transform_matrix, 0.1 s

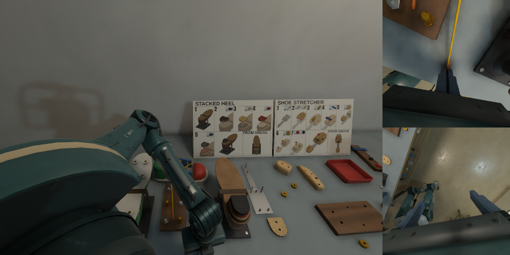R 268 -398 401, 0 0 -100, 0 -100 0, 110. L 240 154 17, 0 1 -100, 83 -56 0, 3. Base. Head 43 34. Camera 94 60 587, 60 56 -56, 68 -73 0
right matrix: 1.000 0.000 0.000 0.268 0.000 -1.000 -0.001 -0.398 0.000 0.001 -1.000 0.401; gripper: 0.110
left matrix: 0.560 0.828 0.003 0.240 0.828 -0.560 0.007 0.154 0.008 -0.001 -1.000 0.017; gripper: 0.003
base: 0.000 0.000 0.000
head: 0.749 0.600

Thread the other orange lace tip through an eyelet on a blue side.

right matrix: 1.000 0.000 0.000 0.268 0.000 -1.000 0.000 -0.398 0.000 0.000 -1.000 0.400
left matrix: 0.563 0.827 0.005 0.236 0.827 -0.563 0.000 0.147 0.003 0.004 -1.000 0.016; gripper: 0.018
